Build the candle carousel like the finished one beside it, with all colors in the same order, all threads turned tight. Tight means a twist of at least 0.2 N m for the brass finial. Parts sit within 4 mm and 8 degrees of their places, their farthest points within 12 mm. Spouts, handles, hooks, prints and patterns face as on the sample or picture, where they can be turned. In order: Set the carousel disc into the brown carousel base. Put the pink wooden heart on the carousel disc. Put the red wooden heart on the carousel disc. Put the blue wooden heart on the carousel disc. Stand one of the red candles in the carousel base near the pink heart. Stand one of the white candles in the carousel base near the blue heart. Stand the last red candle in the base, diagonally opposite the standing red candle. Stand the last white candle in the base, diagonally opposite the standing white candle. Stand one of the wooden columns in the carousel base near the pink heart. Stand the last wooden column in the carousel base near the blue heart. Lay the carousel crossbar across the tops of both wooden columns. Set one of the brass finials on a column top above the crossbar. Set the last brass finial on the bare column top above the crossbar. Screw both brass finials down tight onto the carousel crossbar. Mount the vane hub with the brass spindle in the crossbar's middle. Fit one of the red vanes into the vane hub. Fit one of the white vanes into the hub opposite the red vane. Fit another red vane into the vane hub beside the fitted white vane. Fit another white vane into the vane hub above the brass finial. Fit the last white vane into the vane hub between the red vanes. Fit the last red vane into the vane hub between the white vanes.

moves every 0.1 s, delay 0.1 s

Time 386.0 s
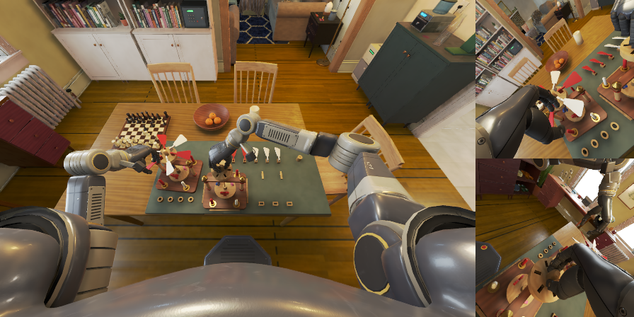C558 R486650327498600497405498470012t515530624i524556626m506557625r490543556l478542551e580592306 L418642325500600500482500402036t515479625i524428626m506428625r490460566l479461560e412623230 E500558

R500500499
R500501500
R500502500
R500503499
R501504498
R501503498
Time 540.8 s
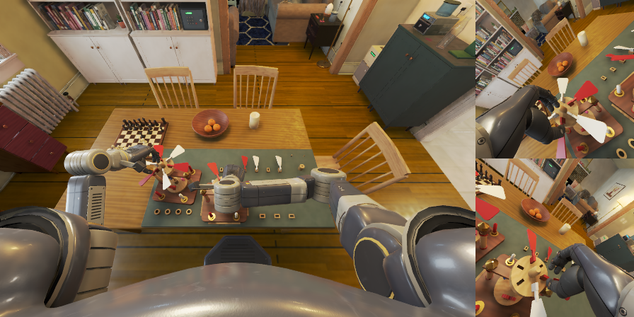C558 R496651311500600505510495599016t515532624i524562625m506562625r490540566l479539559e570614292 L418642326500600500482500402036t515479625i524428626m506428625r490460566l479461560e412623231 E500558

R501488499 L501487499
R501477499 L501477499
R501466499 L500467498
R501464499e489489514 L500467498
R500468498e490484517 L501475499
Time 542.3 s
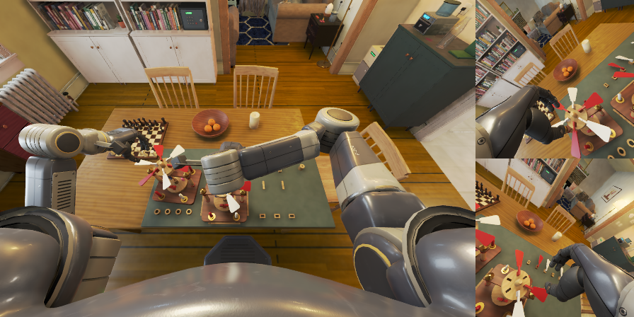C558 R496617311500600505510495599030t515525624i524569625m506570625r490540566l479539559e563579314 L418619325500600500483500402036t515479625i524428626m506428625r490460566l479461560e398613239 E500558

hold
hold
R501503498e501504500 L501503498e499503499
R501510498e501511500 L501510499e499510499
R501518498e501518500 L501518499e501518499
R501524499e502522499 L501524499e503523498
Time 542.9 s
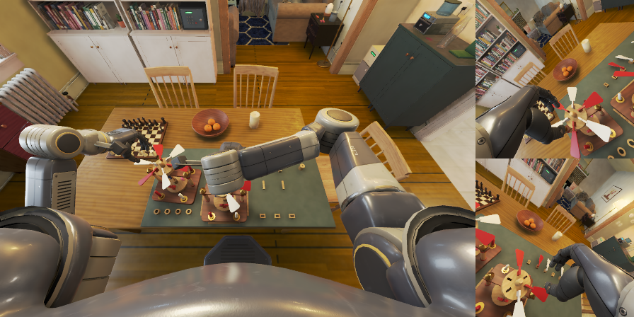C558 R496617311500600505510495599030t515525624i524569625m506570625r490540566l479539559e562579314 L418620325500600500483500402036t515479625i524428626m506428625r490460566l479461560e398613239 E500558

R501524500e502522499 L501524499e503523498
R502520499e502519500 L501520499e501520500
R502517499e501518500 L501517499e499518501
R501517499e501518500 L501516498e499518501
R501517499e500518500 L501516498e499518501
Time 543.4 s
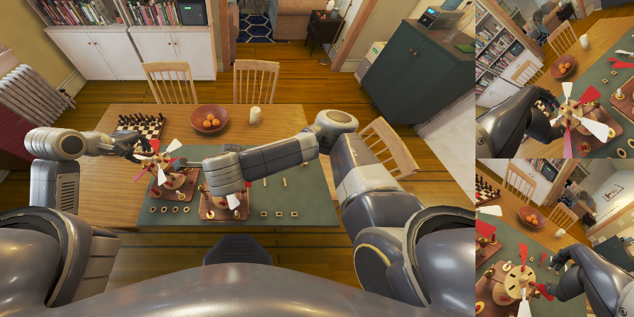C558 R496619311500600505510495599030t515525624i524569625m506570625r490540566l479539559e563580314 L418622325500600500483500402036t515479625i524428626m506428625r490460566l479461560e399614238 E500558

R501517498e500518500 L501517499e499518501
R501514499e500516501 L501514499e497516502
R501507499e500511501 L501507499e495510503
Le496504502
hold
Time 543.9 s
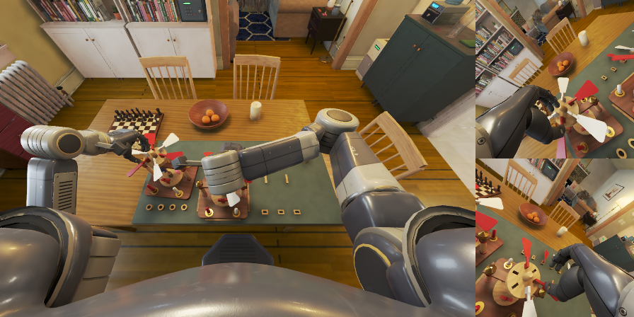C558 R496617311500600505510495599030t515525624i524569625m506570625r490540566l479539559e563579314 L418620325500600500483500402036t515479625i524428626m506428625r490460566l479461560e398613239 E500558

hold
hold
R507497503500505500500e504487503
R514496508500511501500e508477504
R523503514500514501500e519471503
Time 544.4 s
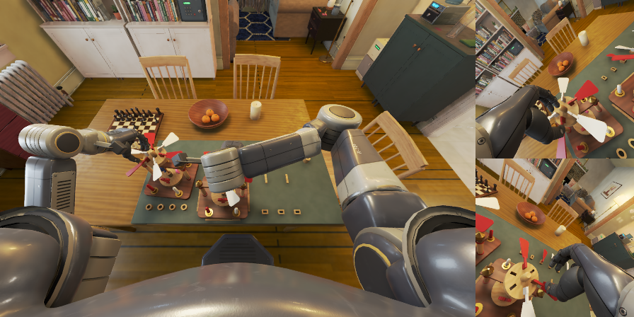C558 R498616312500600505515495599030t515525624i524569625m506570625r490540566l479539559e563577315 L418619325500600500483500402036t515479625i524428626m506428625r490460566l479461560e398613239 E500558

R530514519500515500500e527471501
R535521522500516500500e528471498
R537524523500516501500e527475495
R537525524500516501500e527489493
R537526524500516500500e526504492
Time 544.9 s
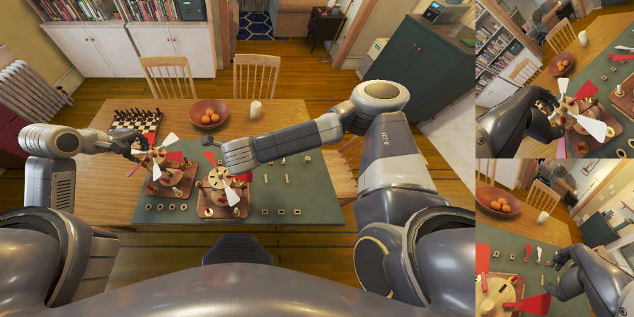C558 R515626324500600505543496590030t515525624i524569625m506570625r490540566l479539559e575562314 L418619325500600500483500402036t515479625i524428626m506428625r490460566l479461560e397613239 E500558

R537526524500516500500e525510491
R537526524500516501500e523511490
R537526523500515501500e521510490
R537526523500515500500
R537525524500516500500
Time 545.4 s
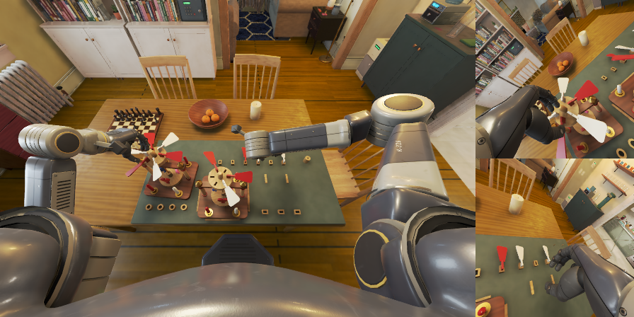C558 R534640337500600504568497574030t515525624i524569625m506570625r490540566l479539559e589566309 L418619325500600500483500402036t515479625i524428626m506428625r490460566l479461560e397613239 E500558

R536525524500516500500
R536526524500516500500
R537526523501516500500
R536527523501516501500
R534529522501516501500
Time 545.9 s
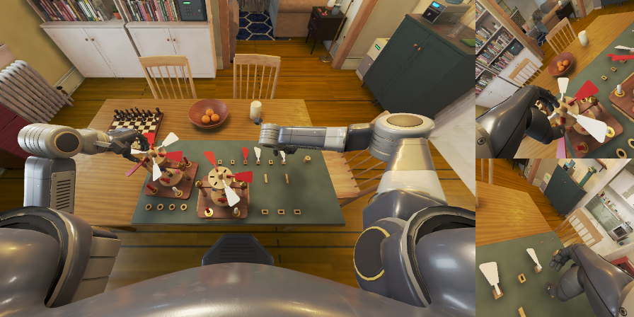C558 R554655351501600503587497550030t515525624i524569625m506570625r490540566l479539559e595574304 L418619325500600500483500402036t515479625i524428626m506428625r490460566l479461560e397613239 E500558

R528534518500516500500
R521537513500515500500e485522501
R513535508500515500500e481522502
R507530503501515500500e479520503
R502523500501514500500
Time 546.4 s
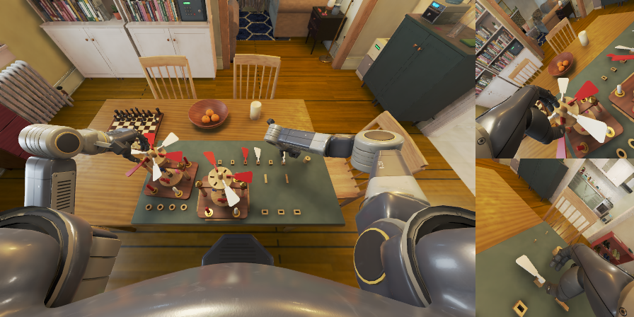C558 R566674359501600502598498522030t515525624i524569625m506570625r490540566l479539559e590586303 L418619325500600500483500402036t515479625i524428626m506428625r490460566l479461560e397613239 E500558

R501515500500511500500
R501508499500506500500
hold
hold
hold
hold
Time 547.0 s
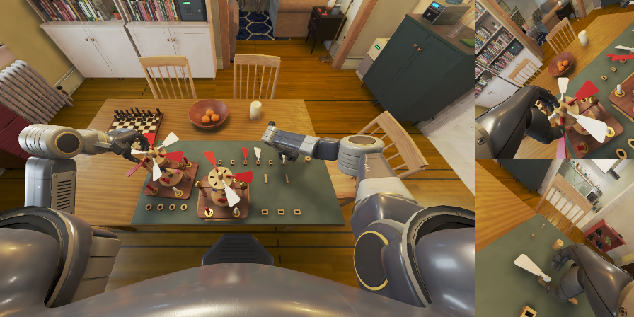C558 R567680359501600503600498509030t515525624i524569625m506570625r490540566l479539559e584592304 L418620325500600500483500402036t515479625i524428626m506428625r490460566l479461560e397613239 E500558

hold
R499499500
hold
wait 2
R501503499498504502500t500505500i500495500m500495500
R502507499497507503500
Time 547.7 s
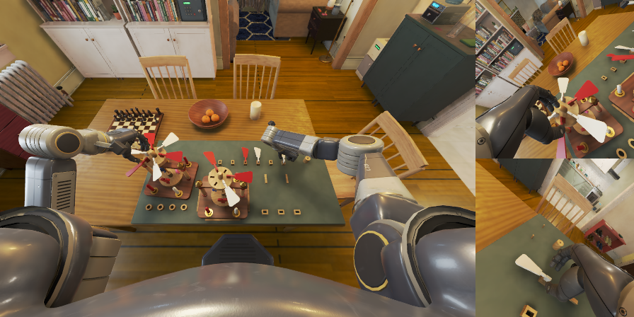C558 R566680359501600503600498509030t515525624i524569625m506570625r490540566l479539559e584592304 L418620325500600500483500402036t515479625i524428626m506428625r490460566l479461560e397613238 E500558

R502512499497506502500t500505500i500495500m500495500
R501515499t500504500i500495500m500495500
R500513499t500504500i500495500m500495500
R500507499t500504500i499495500m500495500
R501503499500501500500t500504500i499494500m500495500
